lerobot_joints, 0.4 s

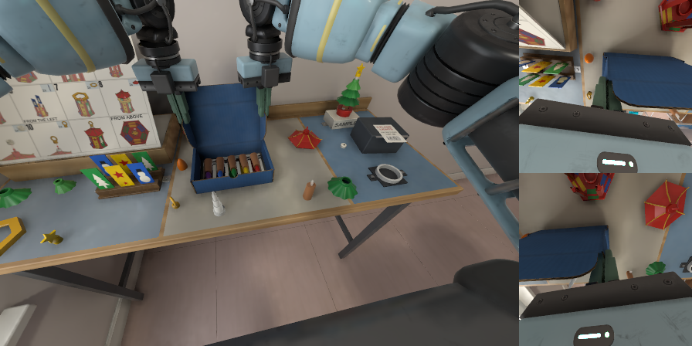R joints 140 12 -93 56 -77 98 35, 640 -103 166, 1 0 -100, 16 -99 0, 2. L joints 142 10 -98 54 -73 97 34, 641 98 167, 0 1 -100, -16 -99 -1, 2. Torso joints 296. Base. Camera 225 -14 394, 66 -12 -74, -19 -98 0
{"right_j1.pos": 140.2, "right_j2.pos": 12.5, "right_j3.pos": -93.3, "right_j4.pos": 56.4, "right_j5.pos": -77.4, "right_j6.pos": 98.2, "right_j7.pos": 35.2, "right_grip.pos": 2, "left_j1.pos": 142.4, "left_j2.pos": 10.3, "left_j3.pos": -98.3, "left_j4.pos": 53.9, "left_j5.pos": -73.2, "left_j6.pos": 97.0, "left_j7.pos": 34.0, "left_grip.pos": 2, "t1.pos": 295.8, "forward.pos": 0.0, "left.pos": 0.0, "turn_left.pos": 0.0}

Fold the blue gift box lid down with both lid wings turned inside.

{"right_j1.pos": 143.7, "right_j2.pos": 22.6, "right_j3.pos": -97.3, "right_j4.pos": 84.2, "right_j5.pos": -85.2, "right_j6.pos": 85.0, "right_j7.pos": 66.2, "right_grip.pos": 0, "left_j1.pos": 147.3, "left_j2.pos": 20.7, "left_j3.pos": -102.6, "left_j4.pos": 83.3, "left_j5.pos": -82.1, "left_j6.pos": 81.6, "left_j7.pos": 66.1, "left_grip.pos": 0, "t1.pos": 295.6, "forward.pos": 0.1, "left.pos": 0.0, "turn_left.pos": 0.0}
